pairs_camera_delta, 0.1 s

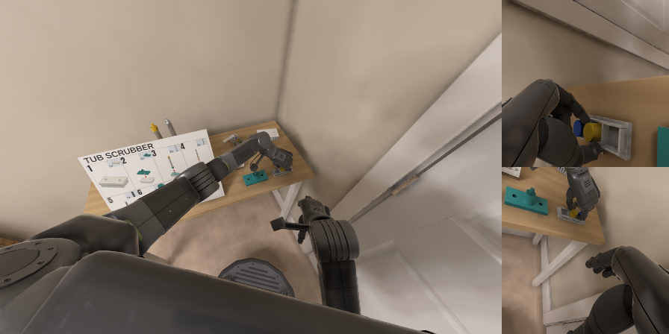R 160 172 533, 0 61 79, 21 -78 59, 96, tips 15 -12 123, 21 106 124, 4 106 125, -13 107 122, -28 104 102. L 155 4 811, 19 27 94, -89 -37 28, 16, tips 14 -25 124, 15 -67 125, 7 -45 63, -10 -43 56, -22 -42 51. Base. Head 12 52. Camera 1437, 0 -61 -79

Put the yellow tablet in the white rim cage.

L: position x=+0 y=-10 z=-14 rotation rx=+0.0 ry=-0.2 rz=-0.2 grip=+1 thumb thumb_x=+0 thumb_y=+0 thumb_z=+0 index index_x=+0 index_y=-1 index_z=+0 ring ring_x=+0 ring_y=+0 ring_z=+0 little little_x=+0 little_y=+0 little_z=+0 | base forward=+0 left=+0 turn_left=+0.0
